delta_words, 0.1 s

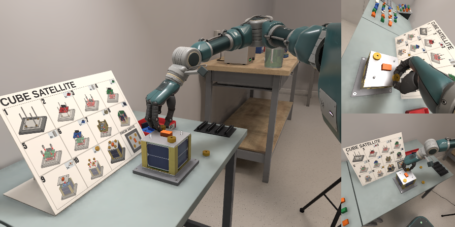R -29 298 793, 0 100 0, -82 0 -58, 17, tips 13 31 124, 24 63 126, 7 63 125, -10 40 64, -21 39 58. Base. Camera 420, 0 31 95, 100 1 0

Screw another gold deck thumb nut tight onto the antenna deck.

R right 1 down 1 near 1 cw 18 close 15t503511497i499493498m499494498r500500497l501501497 B500500500
